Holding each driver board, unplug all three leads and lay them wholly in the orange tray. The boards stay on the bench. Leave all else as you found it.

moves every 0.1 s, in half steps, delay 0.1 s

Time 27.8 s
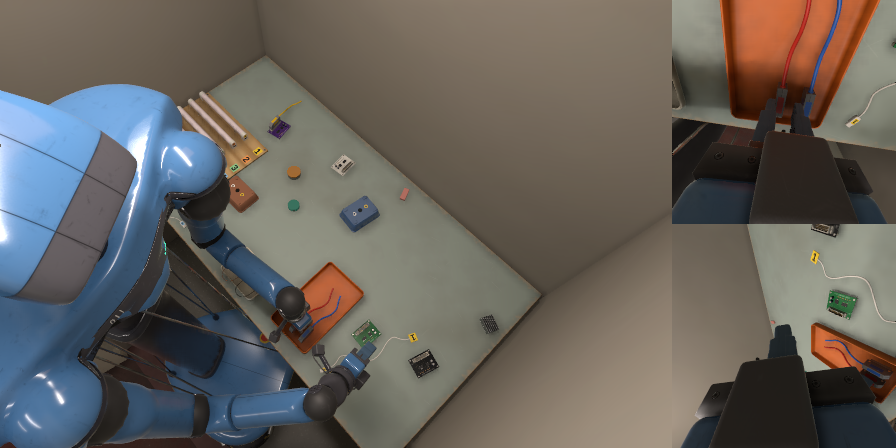C565 R529797303555556562463583458000e421790261 L480835328505600498568495427024e416788379

L570412500494514476500
L571412498494514476500
L573414499494514476500
L577418500492516476500
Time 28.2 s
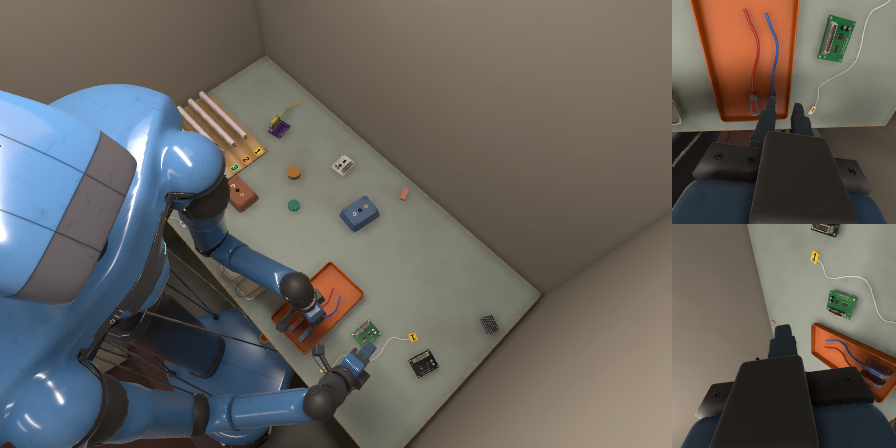C565 R529797303555556562463583458000e421790261 L495816327522597491558479421024e421790372

L581424499494516476500
L589436500499518480500
L597452503505520487500
L601472502510522495500
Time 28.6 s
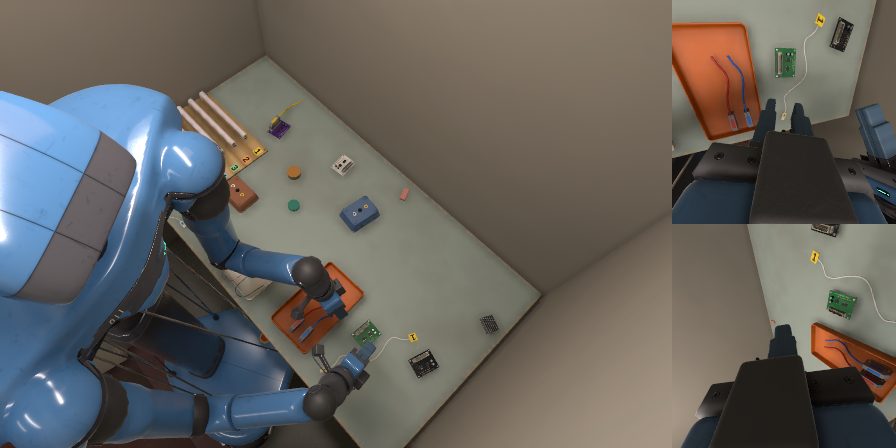C565 R529797303555556562463583458000e421790261 L514801328535592484543469415024e436792363

R506500502500502500500 L605486504513522498500
R528500510500512500500 L607494504515522499500
R555500520500526500500 L605498504515522499500
R579500528500538500500 L604500506516522502500
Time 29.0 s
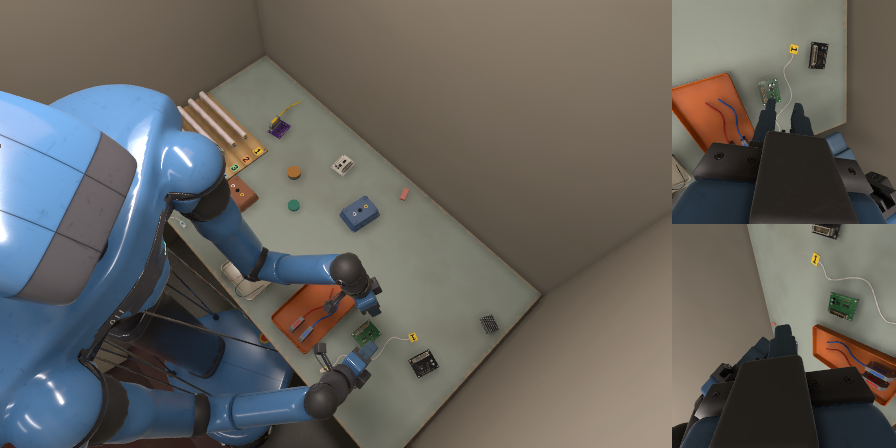C565 R533797304558556559460583460000e424789263 L537798328533593487527477406024e458789356

R594500534500544500500 L606502506515524505500
R600500534500548500500 L604502506514524515500
R599502533500550500500 L600504504513522524500
R593510531501546498500 L594502504512522526500
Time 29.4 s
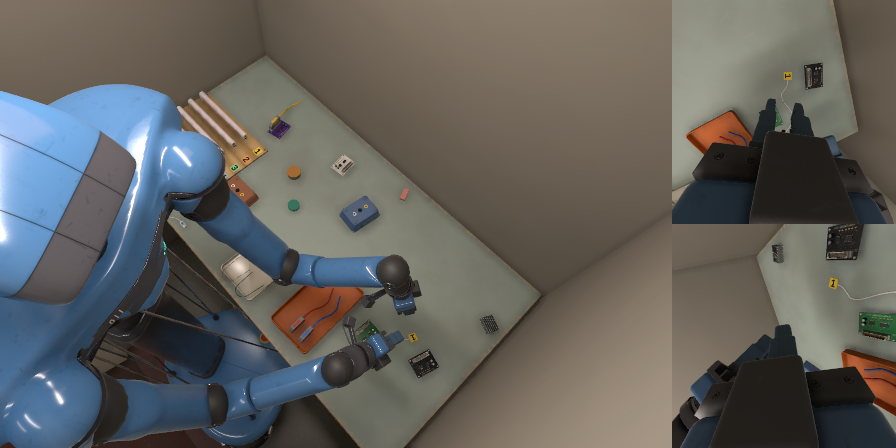C565 R553798311574557536449582475000e437784270 L560798329523597492511489401024e482778351

R583516528501542498500 L588500504512520526500
R568518524501536498500 L573500503511518523500
R555516520499528497500 L559500502510516520500
R532512511498516499500 L535500502506510513500
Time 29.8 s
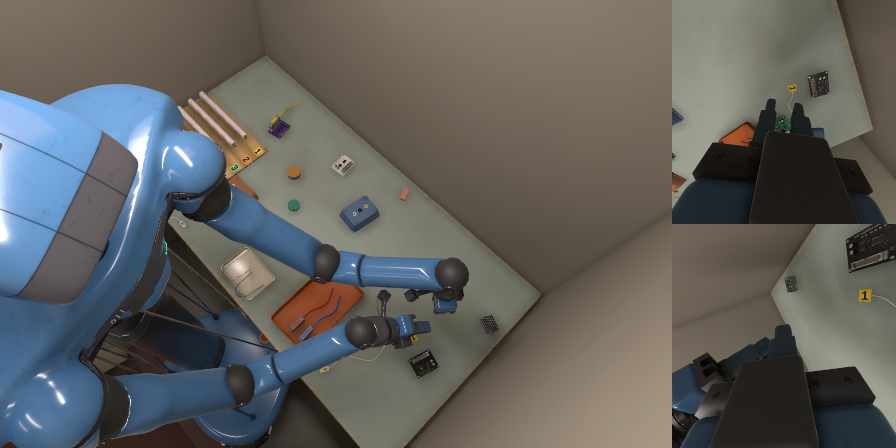C565 R571802317582556514445583491000e450776280 L578799330503600498497498400024e503760348

R509504503500508500500 L513498500
hold
hold
R500498500
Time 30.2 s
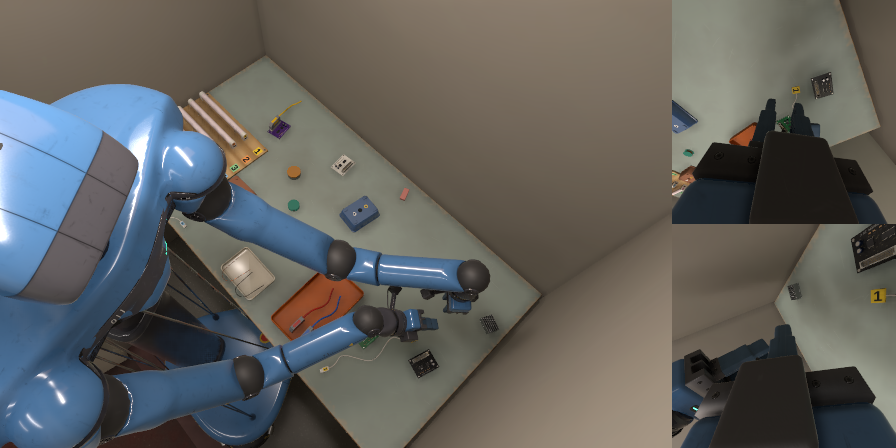C565 R573803318583556509445583494000e451775281 L582798331499600500494500400024e506757348

hold
B499500502
B495502511
B489504525
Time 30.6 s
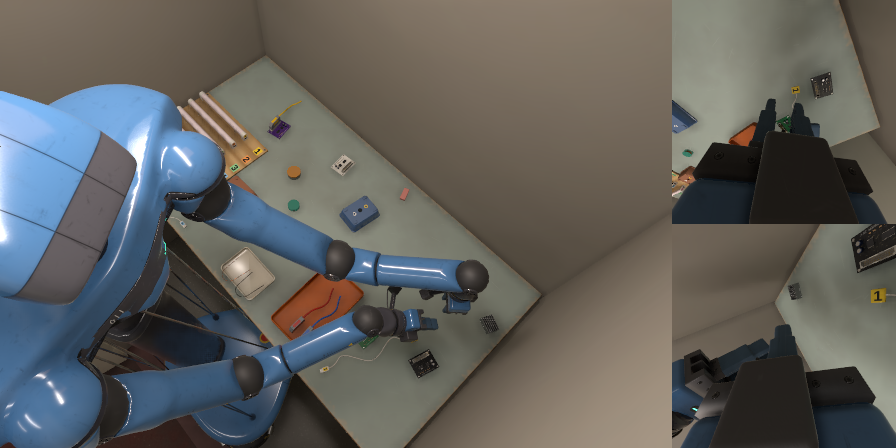C565 R573803319582556510445583494000e451775282 L581799331500600500494500400024e504757349

B483507541
B478508554
B474509562
B471510567
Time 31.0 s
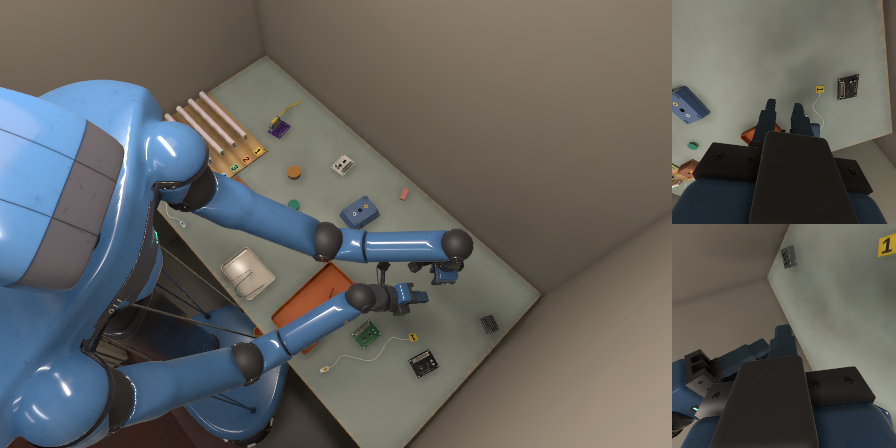C565 R565803348580556521446583486000e448775296 L571799361500600500508500400024e491757371

B471510568
B473509565
B476508558
B481507546
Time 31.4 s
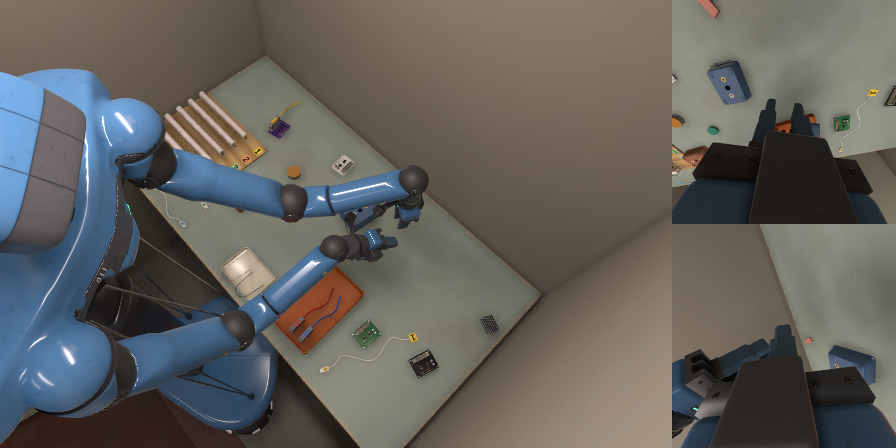C565 R544803388575556536450583476000e441775313 L548798402500600500528500404024e468758394

B487505532
B494503516
B499503509
B502507515
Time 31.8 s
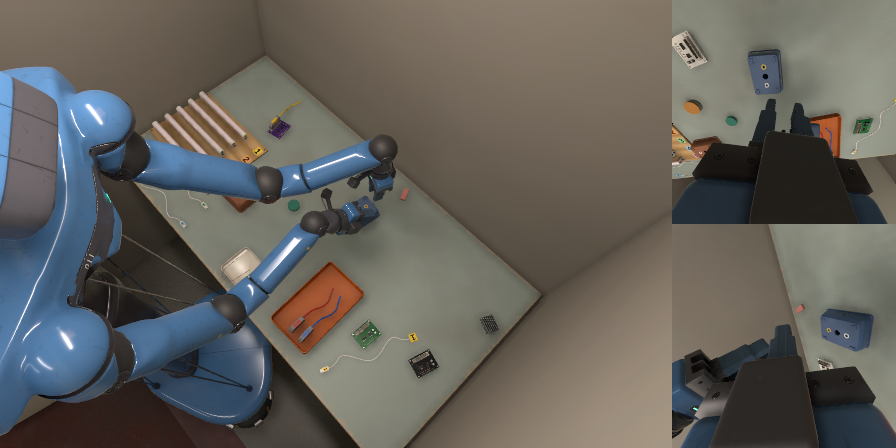C565 R533802403572555542452583472000e438775319 L536798417500600499535499407024e460758401

B502513528
B502520540
B502525552
B503530561
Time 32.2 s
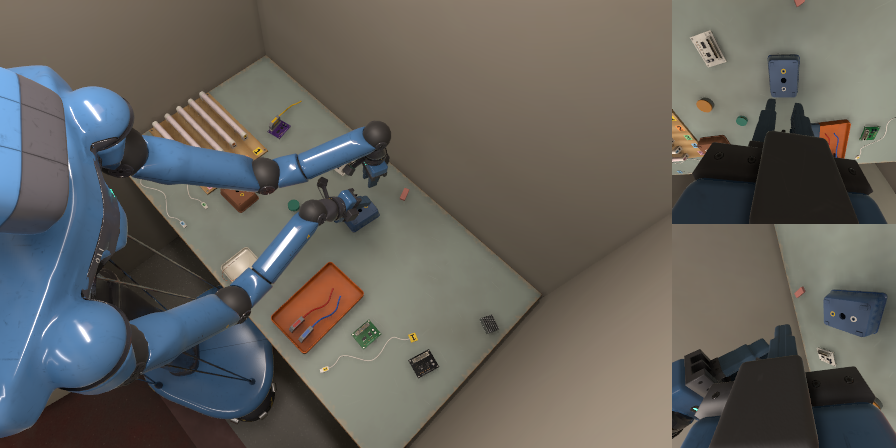C565 R527803423567556549455583468000e439775334 L528798437500600500544501410024e451758418

B503533568
B503534572
B502534574
B502534573
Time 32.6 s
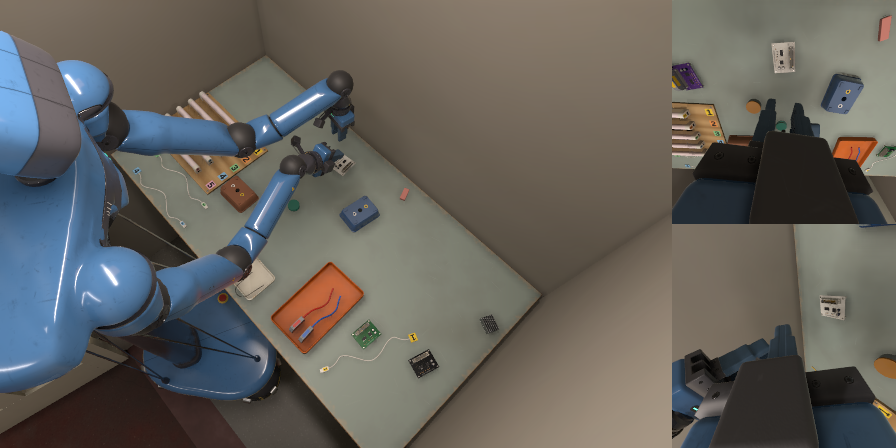C565 R503803468555556562463583458000e436775362 L500799482500600500562500422024e429758447

B503533569
B503530563
B502526555
B502520544
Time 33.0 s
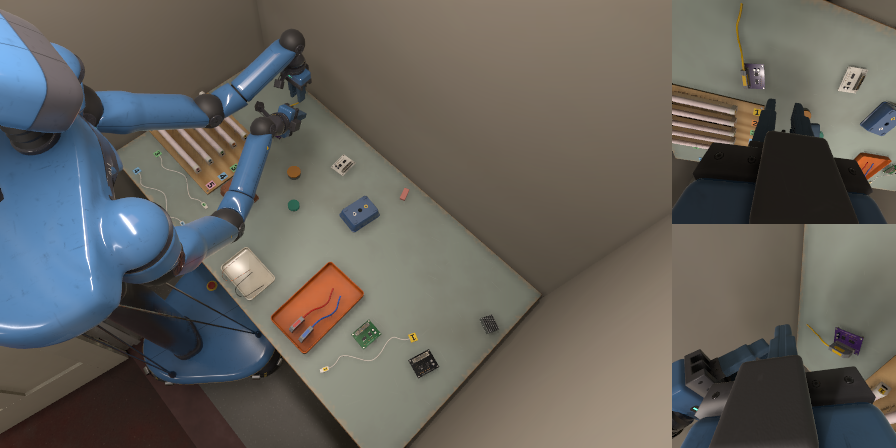C565 R470803505542556572472583452000e428775386 L466799518500600499577499436024e405758468

B502514532
B501508519
hold
hold
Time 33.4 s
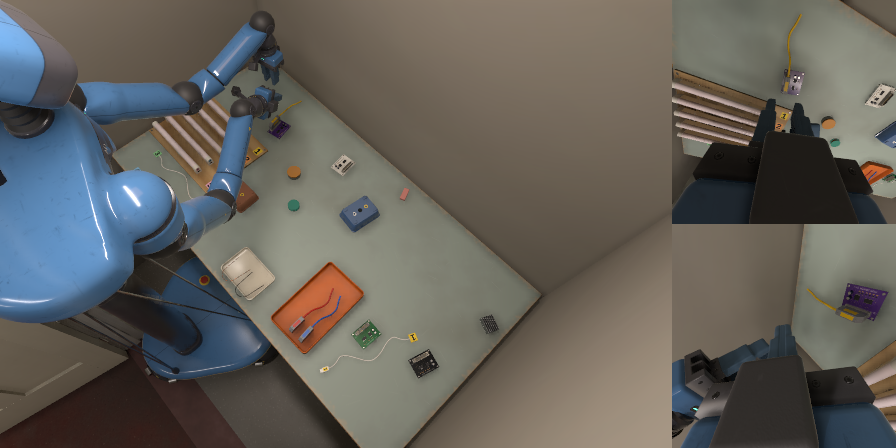C565 R455803517536556575476583450000e424775393 L449799530500600499582499443024e396758474

hold
hold
hold
hold
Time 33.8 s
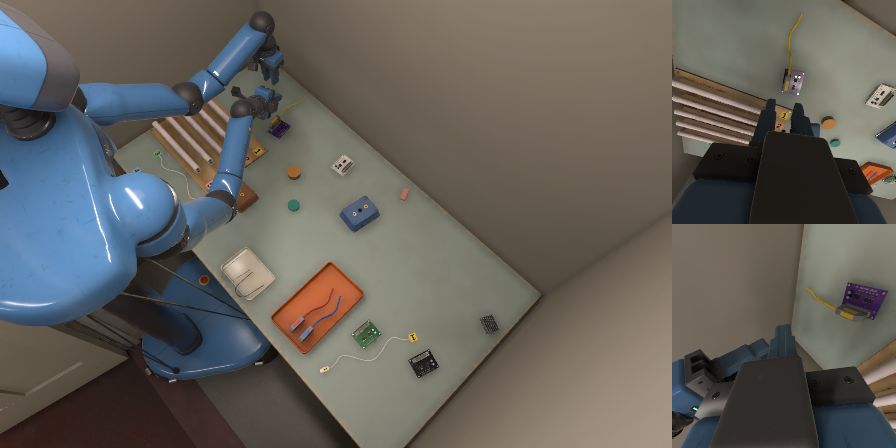C565 R456803516535556575476583450000e424775393 L450798530500600500582500443024e396758474

hold
hold
hold
R501502498 L501502498
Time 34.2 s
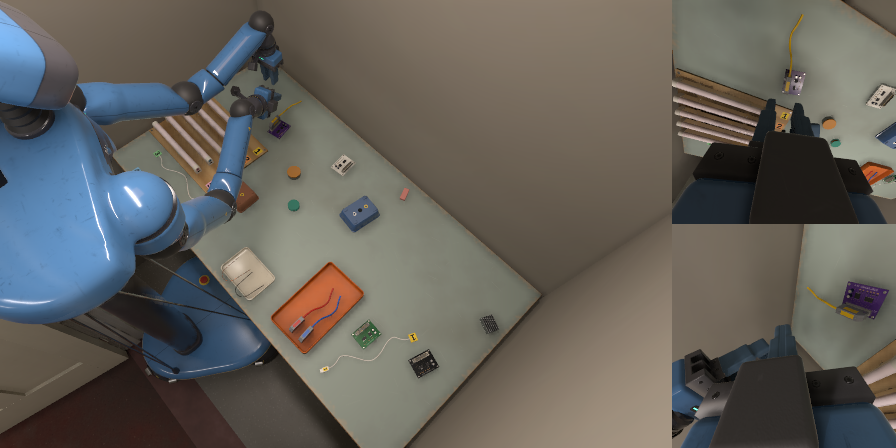C565 R456803517535556575476583450000e424775393 L450798530500600500582500443024e396758474

R500512500e500512500 L500512500e500512500
R500526500e500528500 L498526499e500528500
R500540500e500540500 L498540499e500540500
R500550500e500542500 L500552500e498544499
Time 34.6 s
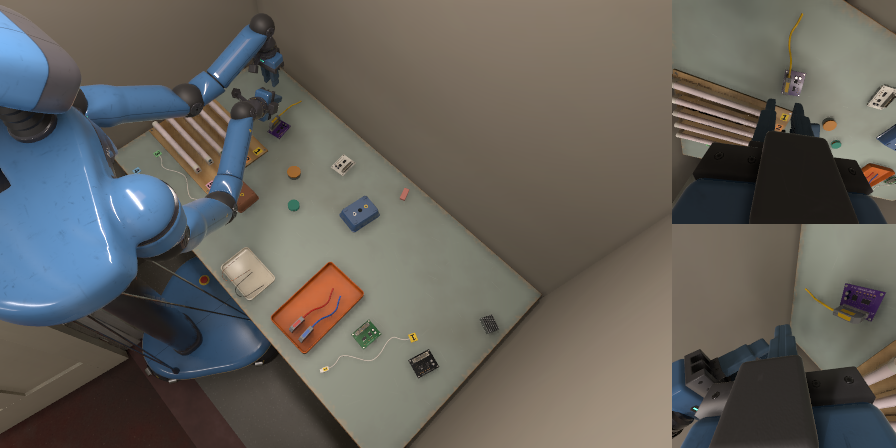C565 R456807516535556575476583450000e424780393 L450803530500600500582500443024e396763474

R500550500e500542500 L502550501e500542500
R500544500e500542500 L500544500e500542500
R498538499e500542500 L500536500e500542500
R498540499e500542500 L498538499e500542500
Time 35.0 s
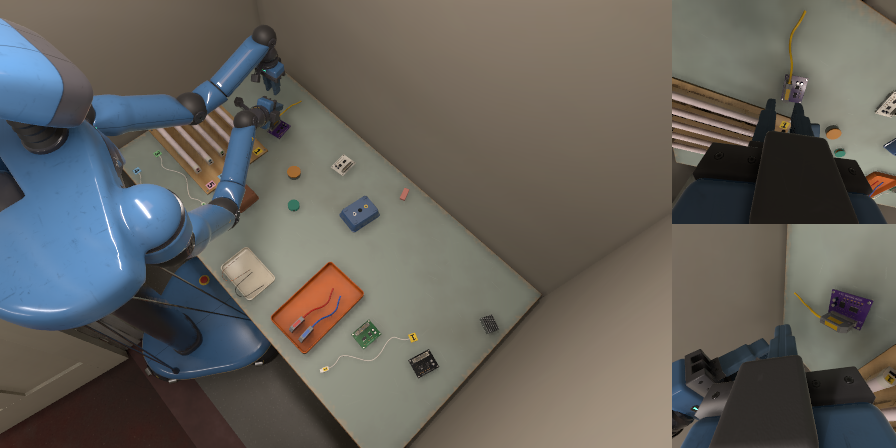C565 R456818516535556575476583450000e424789393 L450814530500600500582500443024e396772474

R498540499e500542500 L500540500e500542500
R500540500e500542500 L500540500e500542500
R500532500e500542500 L500532500e502540501
R500516500e500528500 L500516500e502526501
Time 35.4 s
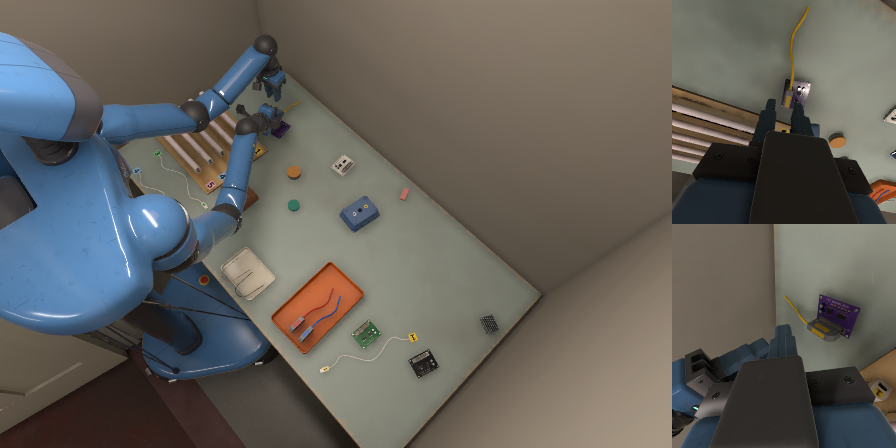C565 R456827516535556575476583450000e424799393 L450822530500600500582500443024e396781474

hold
hold
L499500497
hold
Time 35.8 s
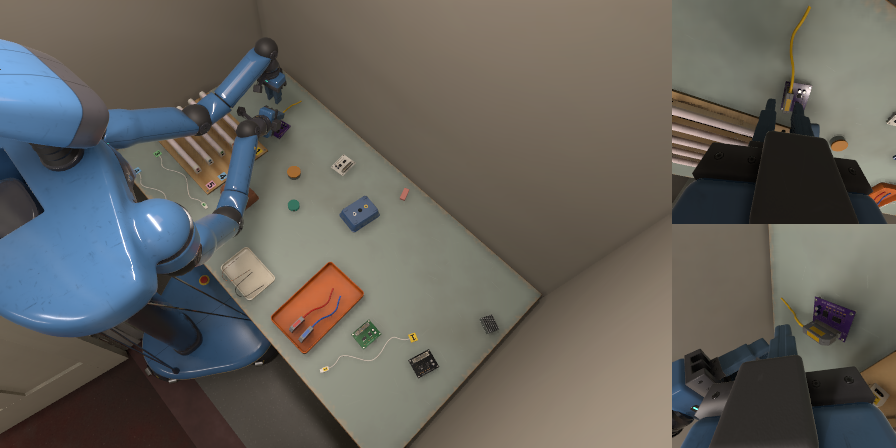C565 R456828517535556575476583450000e424800393 L450823530500600500582500443024e396782474

hold
R499508491 L497512490
R497520480 L494528475
R494534468500498500500 L491548461
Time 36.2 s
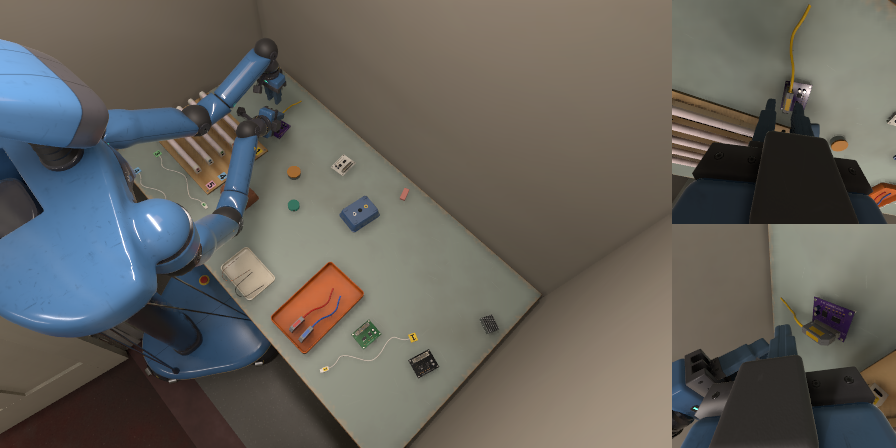C565 R456829515535556575476583450000e424801391 L450825528500600500582500443024e395785472

R493544461 L490560456500498500500
R497548473500498500500 L491566465
R503550499 L497562484
R507546515 L498554499
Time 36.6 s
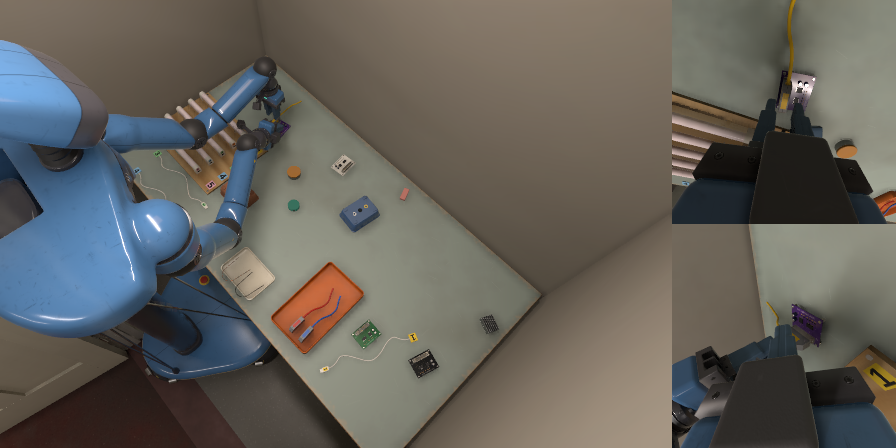C565 R455838509534556576477583449000e424804386 L448838520500600500582500443024e391792466

R507538522 L499548502500500500476
R503530520 L499532502
R502524518
R499522510
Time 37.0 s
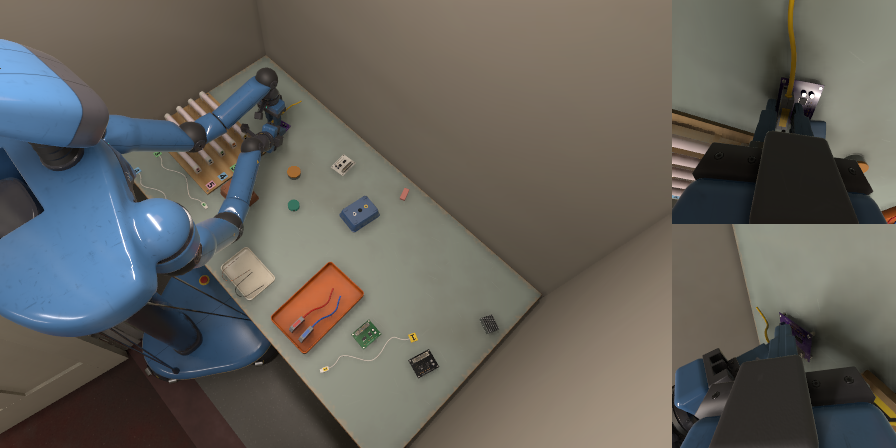C565 R456847514534556576477583449000e425801392 L448847521500600500582500443014e391793465

R497522503
R496528499
R498538495
R499548491 L502500501
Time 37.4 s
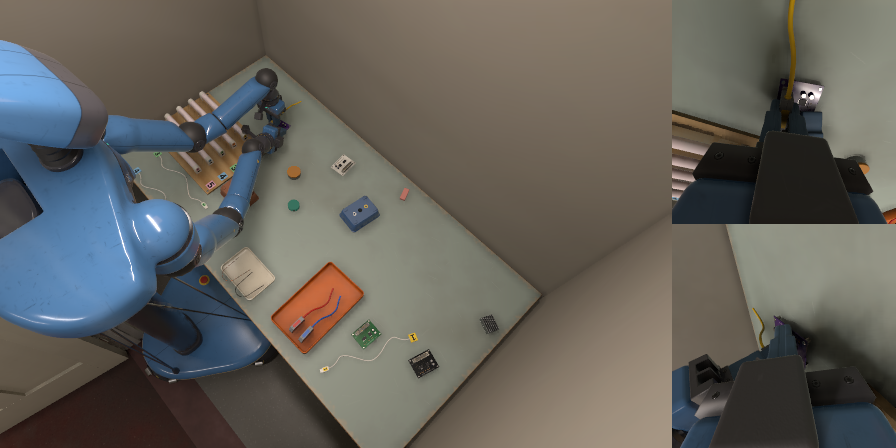C565 R456849515535554577478584451000e425800393 L448847521500600500583500444013e391793466

R500556489 L504500501
R500558489
hold
hold
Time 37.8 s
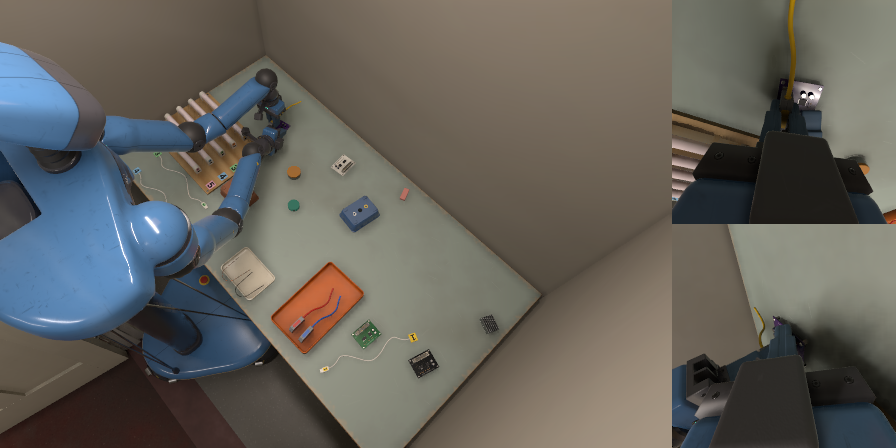C565 R456850515535551579479586454000e425800393 L448847521500600501583500444013e391792466

L505498504495502502500
L505490504484502509500
L505480504478502513500
L505478504495500502500
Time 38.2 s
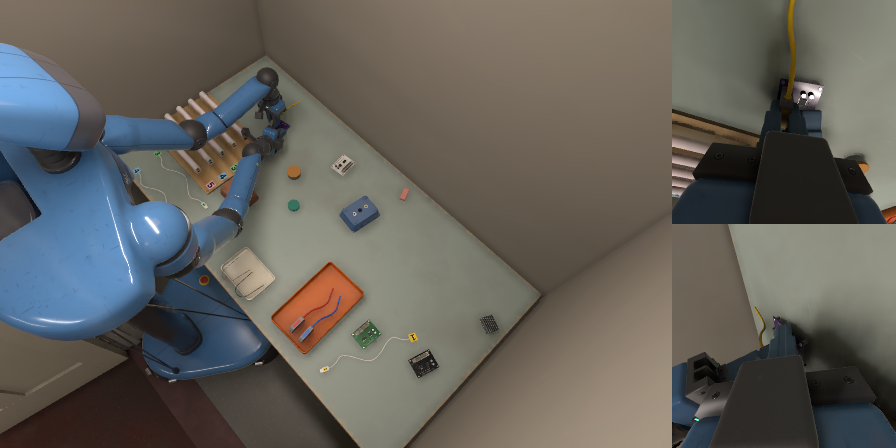C565 R456850515535550579478586455000e425800393 L448846521496600495582501443014e394787470

L503480503517500487500
R500558487 L501484503527502478500
L501488503525502479500
L503490503501502496500
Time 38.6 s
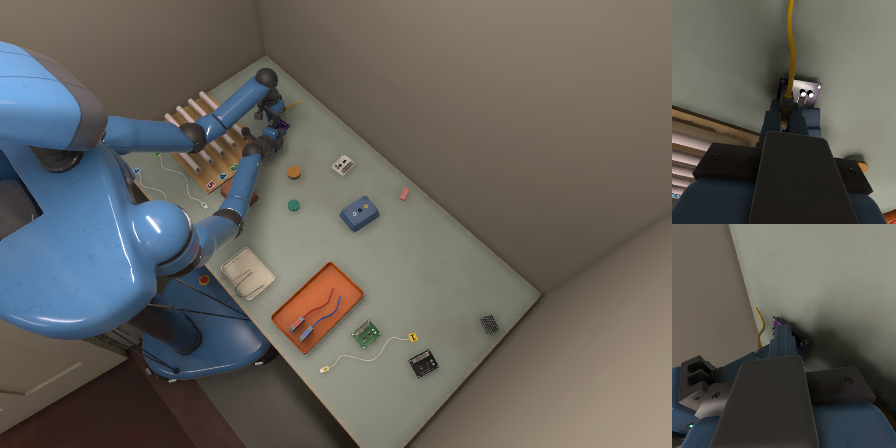C565 R456849515535550579478587455000e425800392 L448845521502600504583501444014e389795464

L506490506481502512500
L506488506471502517500
L506486506474502514500
L506488506494502500500
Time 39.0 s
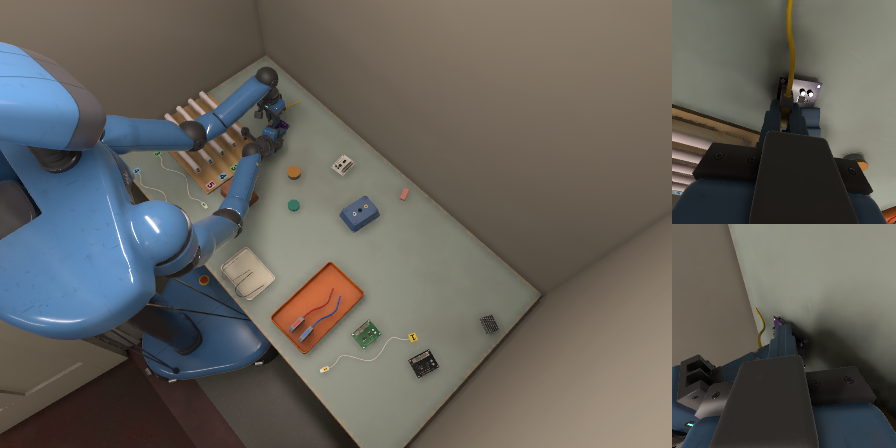C565 R456850515535550579478587455000e424800393 L447845521495600495583501444014e394787470

L504488506515500486500
L503490503527500478500
L504490501526502480500
L506490502504502495500
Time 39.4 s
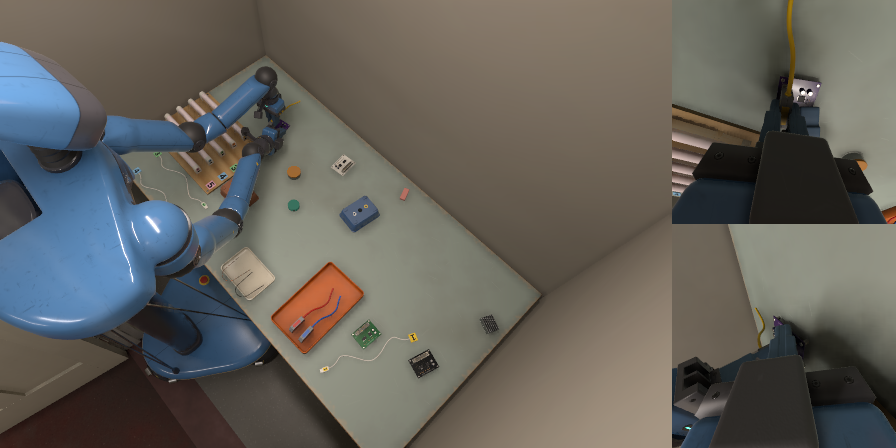C565 R456850515535550579478586455000e425800393 L447844521503600506583501444014e388797462

L505490504482502508500
L505490504482502508500
hold
hold
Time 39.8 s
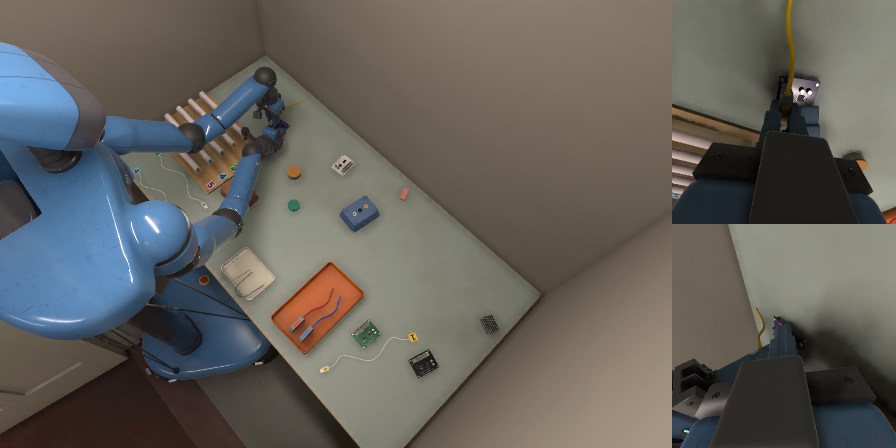C565 R456850515535550579478587455000e424800393 L447844521500600501583501444013e391793466

L505492504496500501500
L506494506484500509500
L506494506476502513500
L504494506494502500500
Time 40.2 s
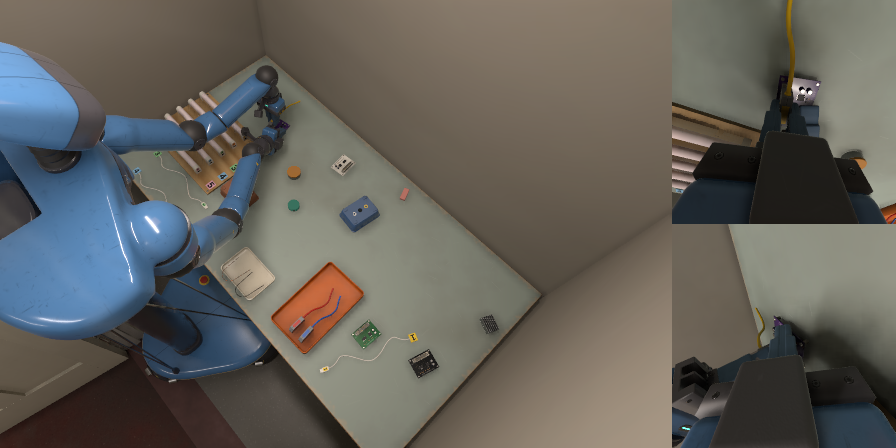C565 R456850515535550579478587455000e425800393 L448844521495600495583501444014e395787470

L505496504518500485500
L504496501529500479500
L504496501524502481500
L505496504501502496500
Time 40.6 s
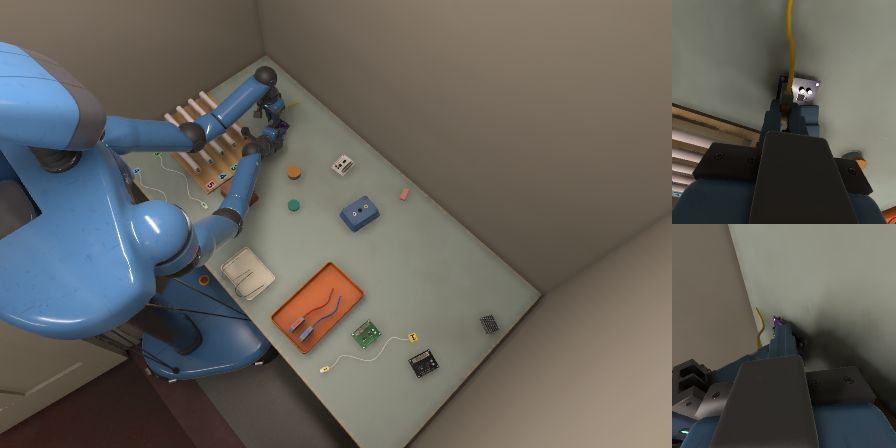C565 R456850515535550579478587455000e425800393 L448843521504600507583501444014e388797462

L505496504484500509500
L505496504484500509500
hold
hold
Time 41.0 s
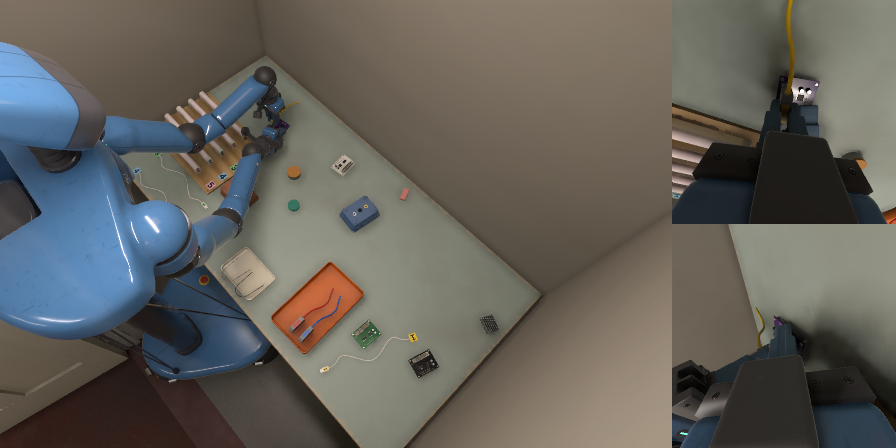C565 R456850515535550579478587455000e425800393 L448843521500600502583501444013e391793466

hold
L503498503488500504500
L505496504476500513500
L505496504484502509500
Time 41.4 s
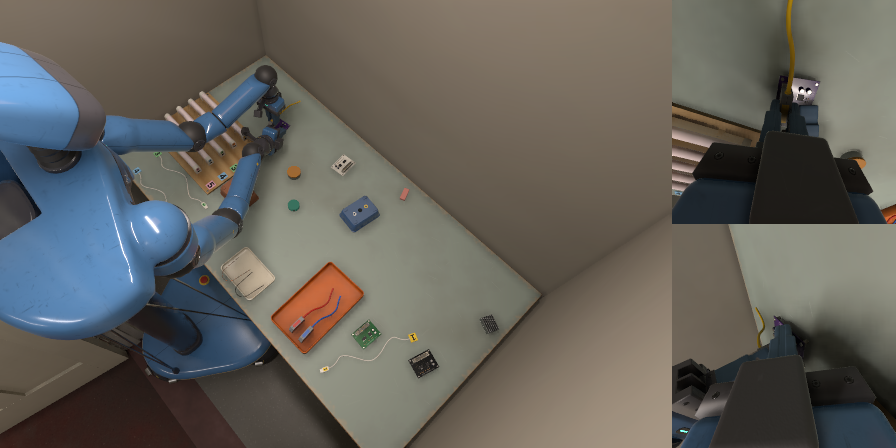C565 R456850515535550579478587455000e425800393 L448843521497600497583501444013e394788469

L504496501506502494500
L502496501523500483500
L502494501529500479500
L504494501515502488500
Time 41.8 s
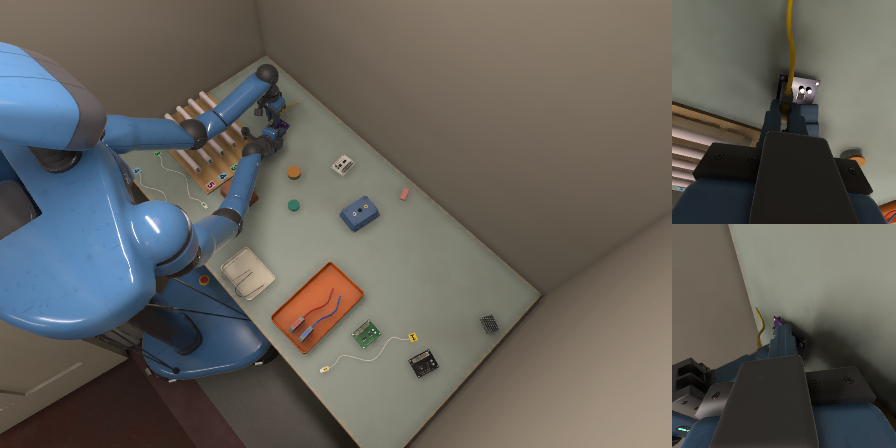C565 R456850515535550579478587455000e425800393 L448843521502600504583501444013e389796463

L505496504490502505500
L505496504481500510500
hold
hold
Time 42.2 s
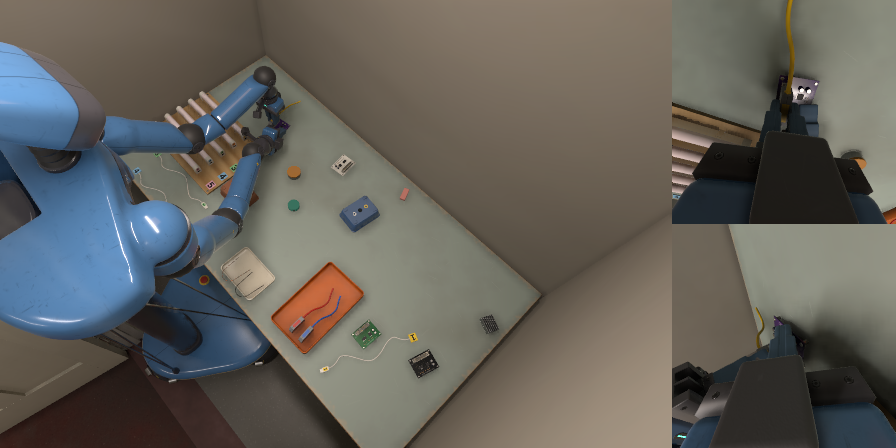C565 R456850515535550579478587455000e425800393 L448842521500600502583501444013e391793466

L503504503500500500500
hold
hold
L503502503
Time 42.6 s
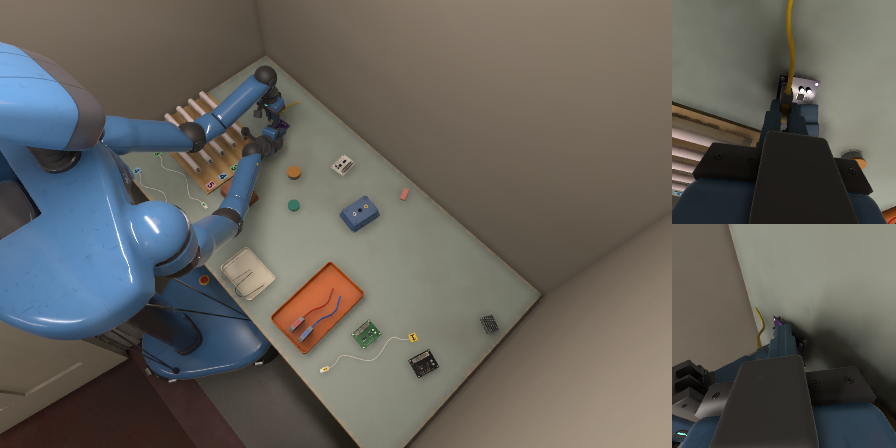C565 R456850515535550579478587455000e425800393 L448843521500600502583501444013e391793465

hold
L502504505
hold
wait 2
L505504504499500502511
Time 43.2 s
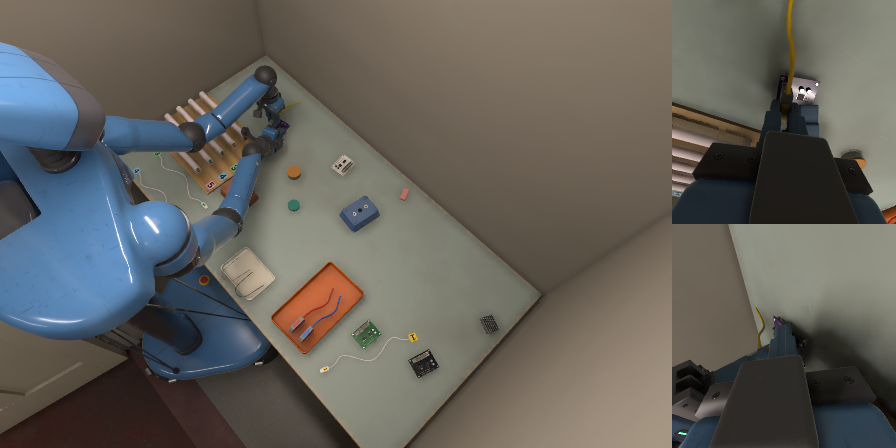C565 R456850515535550579478587455000e425800393 L448843521500600502583501444013e391793466

hold
hold
hold
L503504503
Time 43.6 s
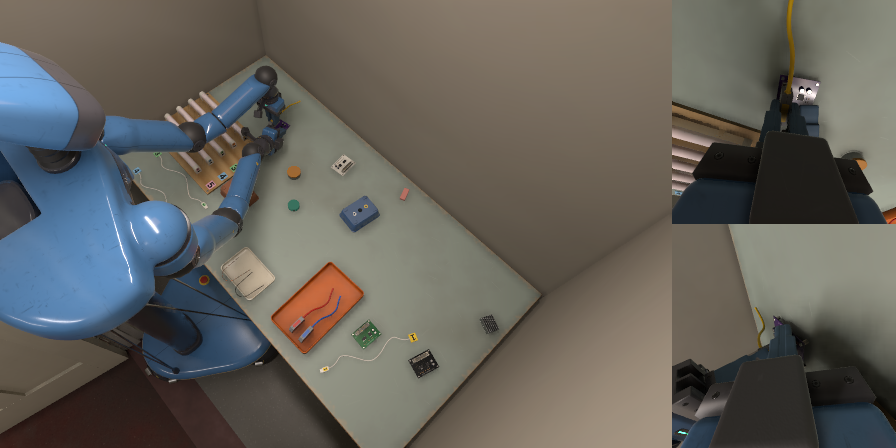C565 R456850516535550579478587455000e425800393 L448843521499600502583502444024e391792466

hold
L501506504498500499500
L503500503494500498500
L503502503492502499500
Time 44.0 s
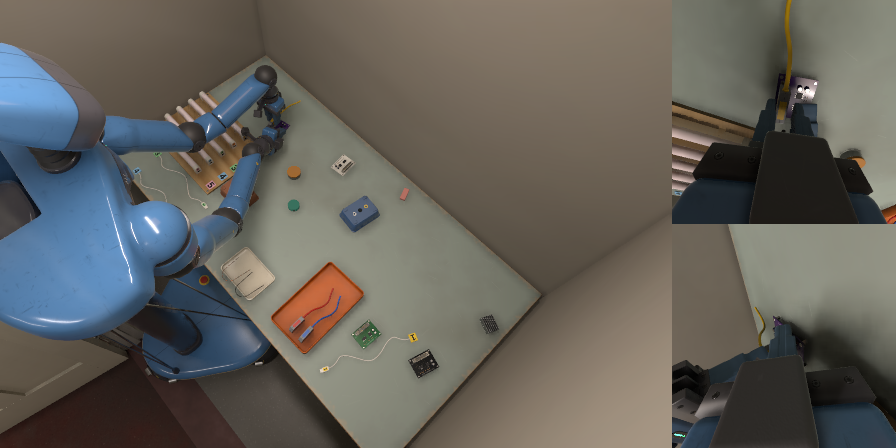C565 R456850516535550579478587455000e425800393 L448842521500600500583500444024e391792466

L503518503
L503528503
L503522503
hold
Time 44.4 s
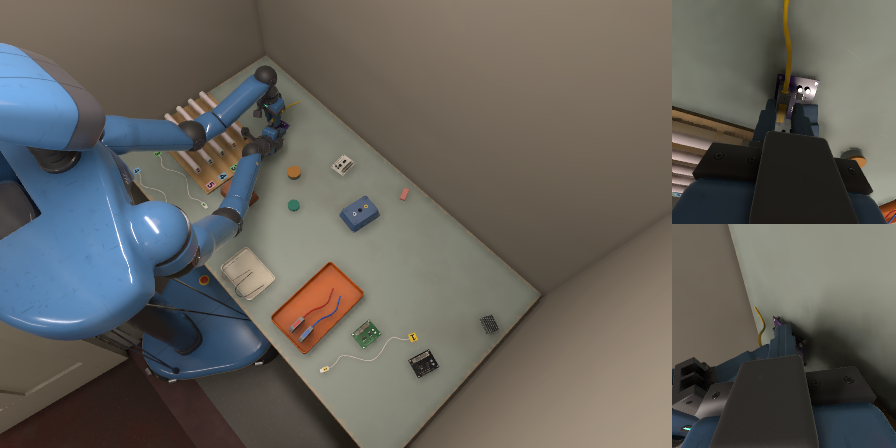C565 R456850516535550579479587455000e425800393 L448845520500600498582499443024e391792466

hold
L504506506500500500476
hold
hold
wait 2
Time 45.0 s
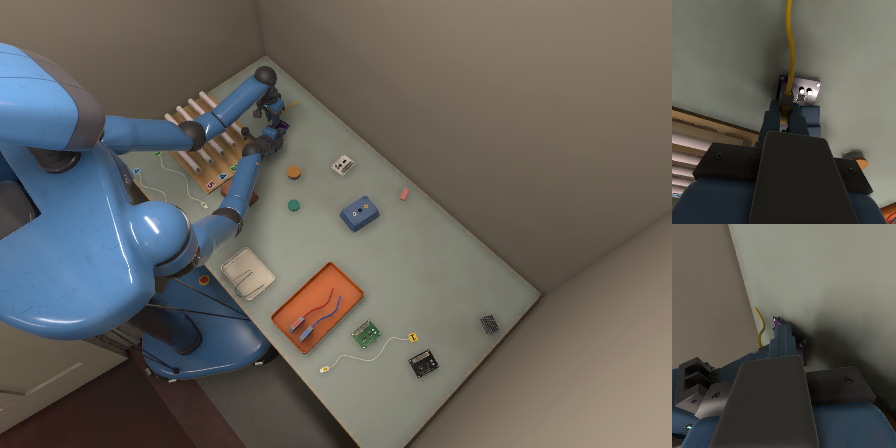C565 R456850515535550579479587455000e425800393 L447845521500600499582499443014e391792466

hold
hold
hold
L508502503493500502500
L509496503482500508500
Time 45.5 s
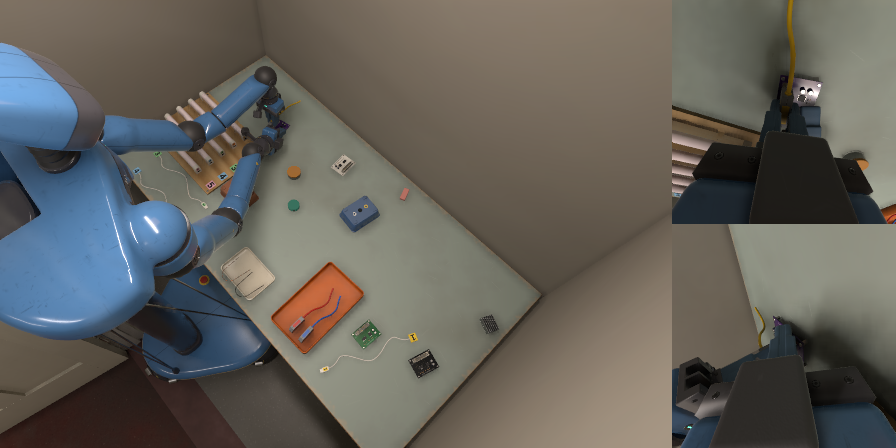C565 R456850515535550579479587455000e425800393 L447845521499600498582500443013e391791467

L509488503479500512500
L508486501498502499500
L506492500518502485500
L506494500527502478500
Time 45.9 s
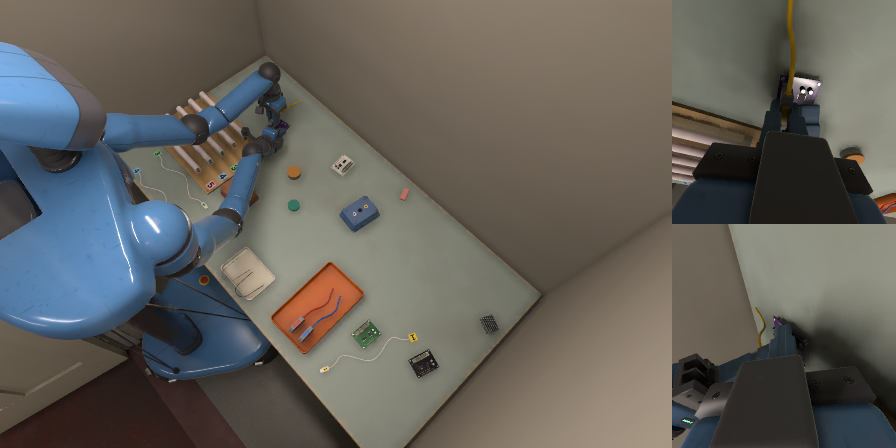C565 R456850515535550579478587455000e425800393 L447844521498600498582500443013e392791467

L506492500521502482500
L508490503499502497500
L509492505482500508500
L507492505485500507500
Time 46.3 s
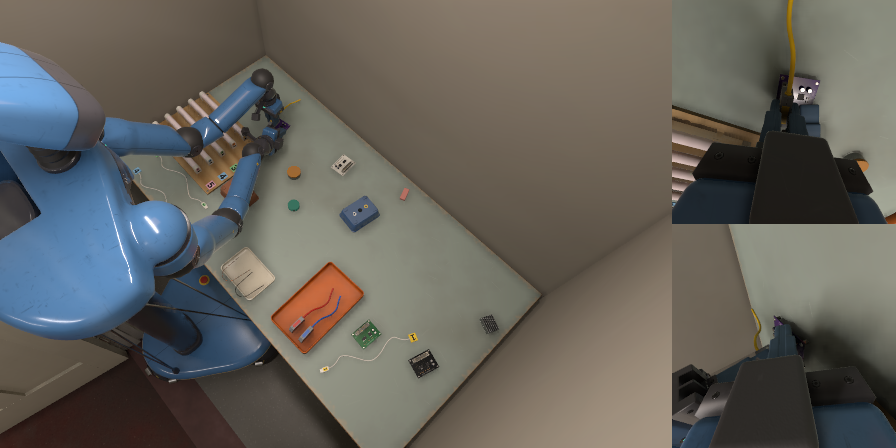C565 R456850515535550579478587455000e425800393 L447843520501600502582500443013e390794465

hold
hold
L507494505492502504500
L509494505481502510500
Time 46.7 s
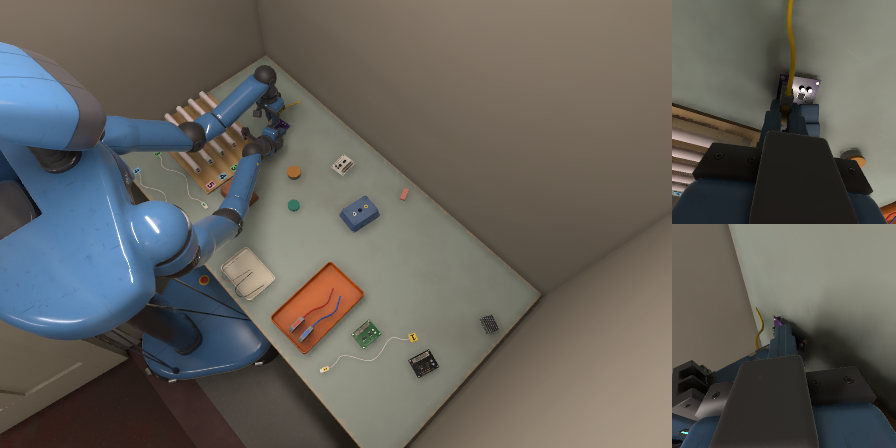C565 R456850515535550579478587455000e425800393 L447843521499600499582500443013e391792467

L507494505479500512500
L505494504498502499500
L504496501518502485500
L504494501529500479500
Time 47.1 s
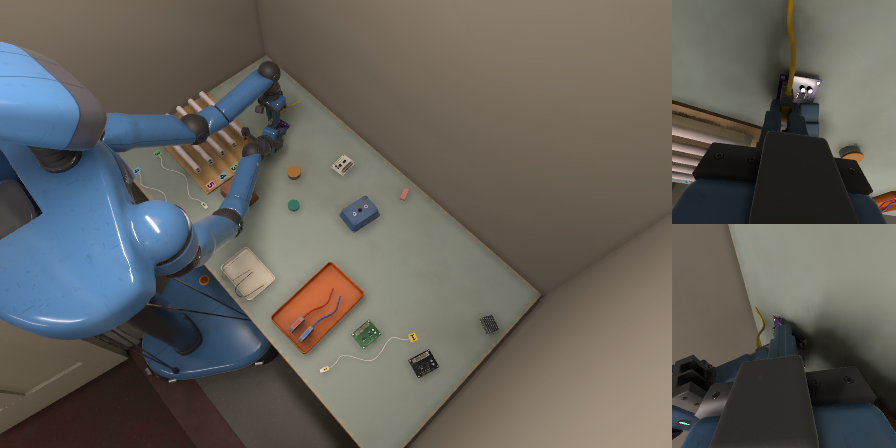C565 R456850515535550579478587455000e425800393 L447843521499600498582500443013e391791467

L506496502521500484500
L504504506497500501500
L506504508483500513500
L504502508486500510500
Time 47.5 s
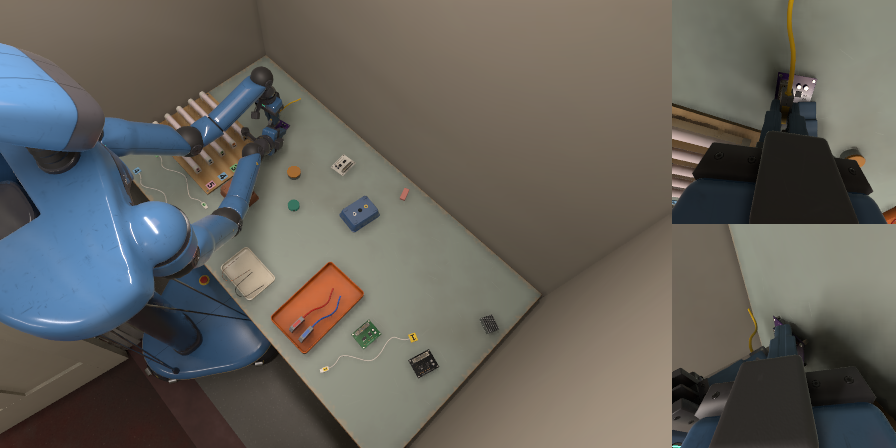C565 R456850515535550579478587455000e425800393 L448841521502600501582499443013e391793466

hold
hold
hold
hold
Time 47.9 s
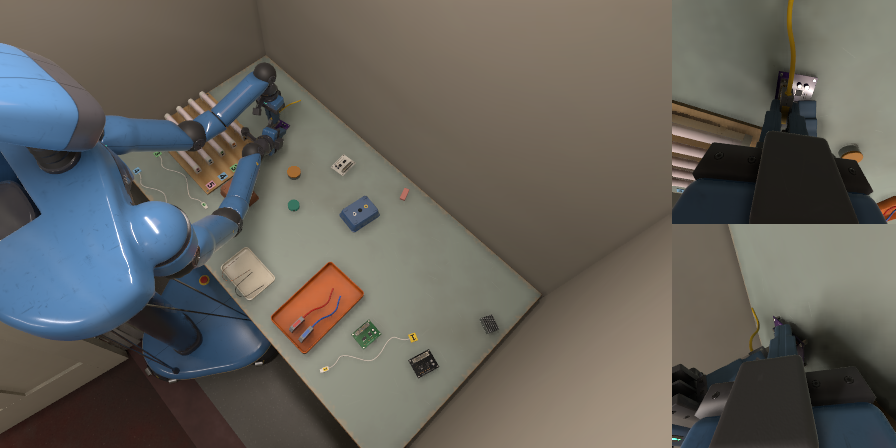C565 R456850515535550579479587455000e425800393 L448841520501600499582499443013e391792466

R501526492 L497482508500500500500
R500496494 L486456510504498495500
R496476482 L466442518512496485500
R495458462493500502540 L445434516520494475500
